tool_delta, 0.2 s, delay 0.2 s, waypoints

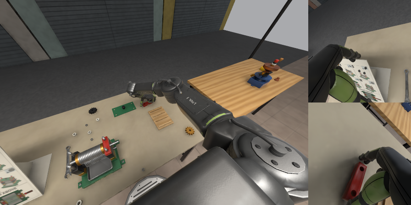R -51 602 559, 0 100 0, 85 0 53, 96, tips 15 -11 123, 24 105 125, 6 105 125, -10 40 66, -21 39 59. L -479 270 107, -1 100 0, 88 1 -47, 96, tips 15 10 123, 24 -103 125, 6 -104 125, -10 -40 66, -21 -40 59. Base. Head -28 47. Camera 1422, 0 73 68, 100 0 0

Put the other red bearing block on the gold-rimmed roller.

R500500502500500500500t500501500i500500500m500499500r500500500l500500500 L500500500i499500500m500500500r500500500l500500500 B500500500
